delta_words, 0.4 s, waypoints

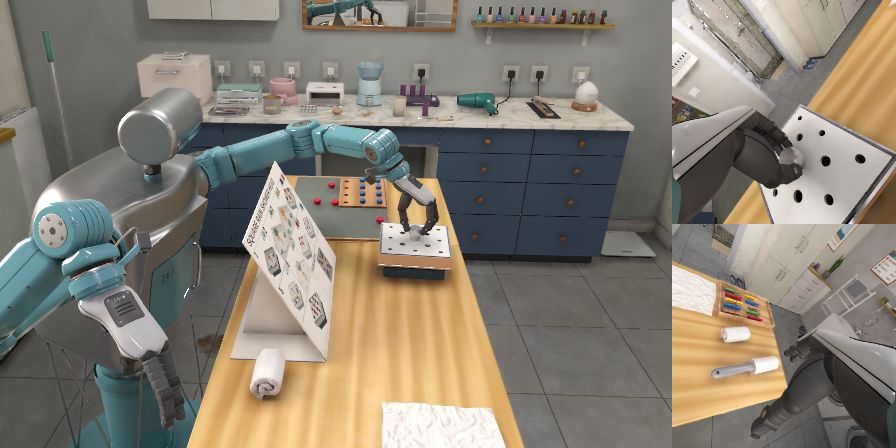R -229 516 573, 0 100 0, 71 0 -71, 96, tips 15 -12 123, 21 106 124, 4 106 125. L 206 652 1310, 0 100 1, -95 0 32, 24, tips 16 -25 124, 21 -65 125, 4 -64 125. Base. Camera 1588, 0 44 90, 100 -1 0

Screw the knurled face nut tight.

R down 1 tipaway 0 L right 0 tipnear 1 cw 46 close 15t501479493i500514495m500507497 B500500500
